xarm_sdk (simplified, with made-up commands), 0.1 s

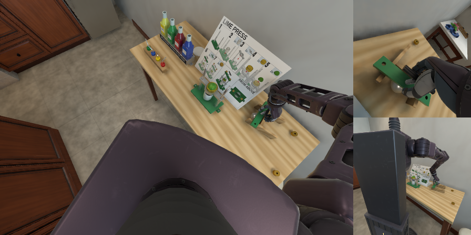R 517 -301 77, 4 19 -98, -21 -96 -19, 37, tips 13 15 105, 18 64 105, 4 65 105, -10 66 103, -23 68 92. Base. Camera 98 21 682, 28 14 -95, 45 -89 0
arm.set_servo_cartesian([517.0, -300.7, 76.5, -168.8, 0.0, -12.5])
arm.set_gripper_position(388)
arm.move_thumb(12.9, 15.1, 104.8)
arm.move_index(17.5, 63.8, 105.5)
arm.move_middle(3.5, 65.3, 105.2)
arm.move_ring(-10.3, 65.7, 102.6)
arm.move_little(-22.8, 67.7, 91.7)
base.move(0.0, 0.0, 0.0)

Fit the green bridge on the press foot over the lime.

arm.set_servo_cartesian([516.6, -301.2, 61.7, -168.7, -0.1, -12.4])
arm.set_gripper_position(403)
arm.move_thumb(12.0, 13.8, 104.7)
arm.move_index(17.5, 64.4, 105.5)
arm.move_middle(3.5, 65.7, 105.1)
arm.move_ring(-10.4, 65.5, 102.6)
arm.move_little(-23.5, 68.3, 91.6)
